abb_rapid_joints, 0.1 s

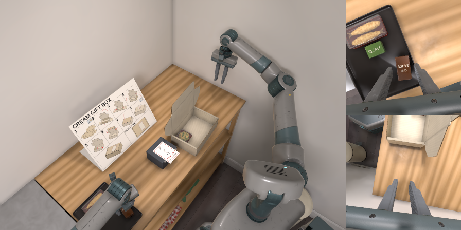R joints 106 50 -85 64 96 -109 -92, 675 -475 217, -2 6 -100, 95 32 0, 30. L joints 96 65 -91 138 87 -89 73, 446 304 53, 14 0 -99, 1 -100 0, 58. Torso joints 585. Base. Camera 9 372 1182, 50 -39 -77, -61 -79 0
T_ROB_R: MoveAbsJ [105.8,49.7,-85.5,64.4,96.1,-109.0,-91.7], vmax, fine, tool0;
T_ROB_R: g_MoveTo 30.1;
T_ROB_L: MoveAbsJ [96.0,65.5,-91.1,138.2,87.3,-88.8,73.5], vmax, fine, tool0;
T_ROB_L: g_MoveTo 58.4;
Set_torso [585.3];
Set_base [0.0,0.0,0.0];

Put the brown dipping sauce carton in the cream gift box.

T_ROB_L: MoveAbsJ [93.0,65.7,-92.4,138.5,83.4,-87.0,73.7], vmax, fine, tool0;
Set_base [0.1,0.1,0.0];
